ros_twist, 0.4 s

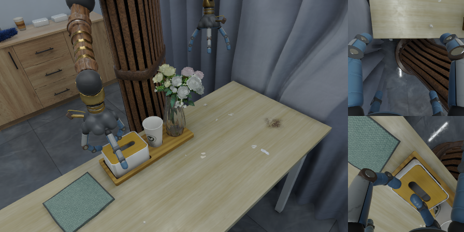R -84 -565 143, -3 -3 -100, 62 78 -4, 36, tips 0 -28 163, 145 0 158, 0 28 163, -145 0 158. L 223 190 223, 6 -29 -96, 10 -95 29, 195, tips 0 110 179, 110 0 179, 0 -110 179, -110 0 179. Base. Camera 351 -1127 806, -21 75 -63, 97 22 -6

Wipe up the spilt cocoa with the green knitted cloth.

right_twist: {linear: {x: -0.002, y: 0.001, z: 0.001}, angular: {x: 0.00, y: 0.00, z: 0.00}}
right_gripper: {position: 0.038}
right_thumb: {thumb_x: 0.000, thumb_y: -0.005, thumb_z: 0.005}
right_index: {index_x: 0.000, index_y: 0.000, index_z: 0.000}
right_middle: {middle_x: 0.000, middle_y: 0.006, middle_z: 0.005}
right_ring: {ring_x: 0.003, ring_y: 0.000, ring_z: 0.003}
left_twist: {linear: {x: 0.000, y: 0.000, z: 0.000}, angular: {x: 0.00, y: 0.00, z: 0.00}}
left_gripper: {position: 0.195}
left_thumb: {thumb_x: 0.000, thumb_y: 0.000, thumb_z: 0.000}
left_index: {index_x: 0.000, index_y: 0.000, index_z: 0.000}
left_middle: {middle_x: 0.000, middle_y: 0.000, middle_z: 0.000}
left_ring: {ring_x: 0.000, ring_y: 0.000, ring_z: 0.000}
cmd_vel: {linear: {x: 0.000, y: 0.000}, angular: {z: 0.000}}
